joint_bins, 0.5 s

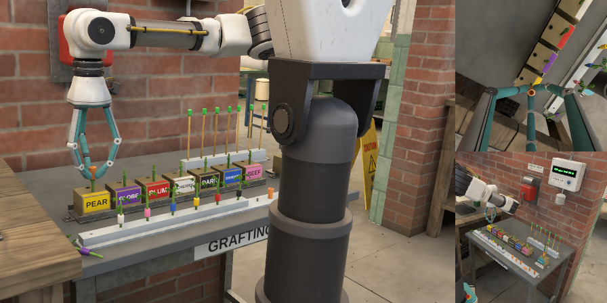R joints 61 -3 -90 88 61 -91 -96, 444 210 100, 0 0 -100, -99 -12 0, 7, tips 0 -10 199, 9 6 199, -8 4 199. Torso joints 462. Camera -446 414 401, 83 -49 -27, -50 -86 5

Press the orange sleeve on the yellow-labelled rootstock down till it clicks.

128 128 128 127 128 128 128 0 128 128 128 128 128 128 128 128 128 128
